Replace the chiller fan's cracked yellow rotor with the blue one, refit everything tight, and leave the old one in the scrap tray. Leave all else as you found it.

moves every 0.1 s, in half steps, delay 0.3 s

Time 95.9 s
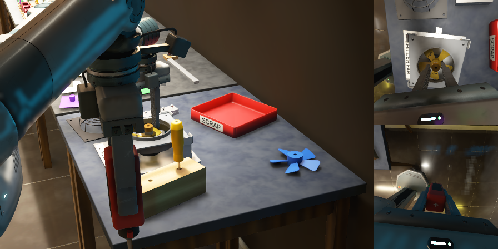C525 R479610423500600500523500403042e439565351 L470677622500600500584500553037e399613668

L498500499500638500500
L497498501500638500500
L500498500500638500500
L500498500500638500500
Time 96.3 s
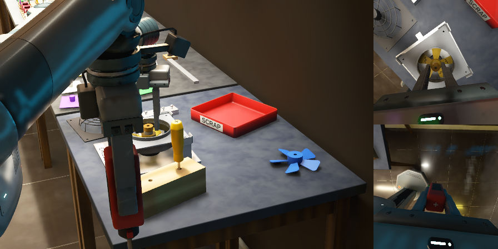C525 R479610423500600500523500403042e439565351 L470677622500600500599500483037e399613668

L498498499500638500500
L497498501500638500500
L497498501500638500500
L498498499500638500500
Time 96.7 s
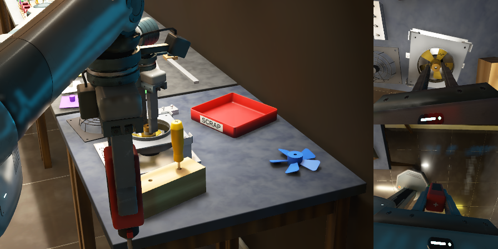C525 R479610423500600500523500403042e439565351 L470677622500600500556500417037e399613668

L498498499501638498500
L498498499501638498500
L497498501501638498500
L498498499502636501500
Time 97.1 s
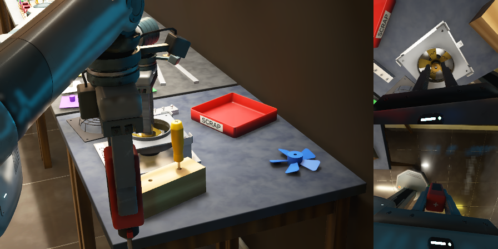C525 R479610423500600500523500403042e439565351 L470677622500600500479500402037e399613668

L498498499502636501500
L498500499500638500500
L497500501500638500500
L497498501500638500500
